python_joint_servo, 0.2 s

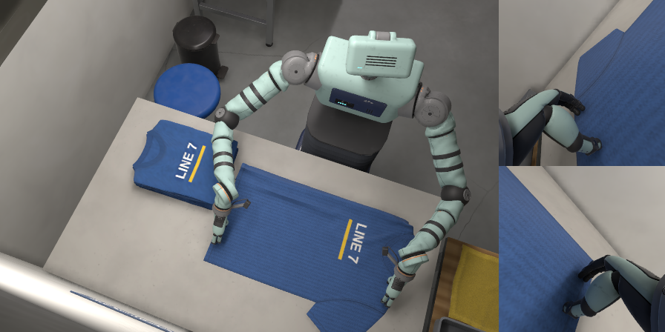R joints 54 50 -33 79 64 -75 51, 661 -301 15, 1 0 -100, 100 0 1, 48, tips 13 10 105, 17 69 105, 4 72 105. L joints 50 46 -24 82 62 -81 49, 650 303 14, 0 1 -100, -100 0 0, 54, tips 12 -7 104, 18 -73 105, 4 -74 105. Torso joints 187. Base. Camera 975 -47 1546, -36 -15 -92, -36 93 -2
right.servo_j([0.946, 0.865, -0.569, 1.374, 1.125, -1.305, 0.889])
right.gripper.move(0.048)
right.move_thumb(0.013, 0.010, 0.105)
right.move_index(0.017, 0.069, 0.105)
right.move_middle(0.004, 0.072, 0.105)
left.servo_j([0.865, 0.800, -0.416, 1.425, 1.076, -1.406, 0.859])
left.gripper.move(0.054)
left.move_thumb(0.012, -0.007, 0.104)
left.move_index(0.018, -0.073, 0.105)
left.move_middle(0.004, -0.074, 0.105)
torso.move(0.187)
base.move(0.000, 0.000, 0.000)

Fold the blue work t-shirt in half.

right.servo_j([0.945, 0.862, -0.571, 1.370, 1.121, -1.301, 0.887])
right.gripper.move(0.041)
right.move_thumb(0.013, 0.018, 0.104)
right.move_index(0.017, 0.063, 0.104)
right.move_middle(0.004, 0.068, 0.104)
left.servo_j([0.862, 0.796, -0.419, 1.418, 1.069, -1.395, 0.853])
left.gripper.move(0.040)
left.move_thumb(0.013, -0.019, 0.104)
left.move_index(0.018, -0.065, 0.105)
left.move_middle(0.004, -0.071, 0.105)
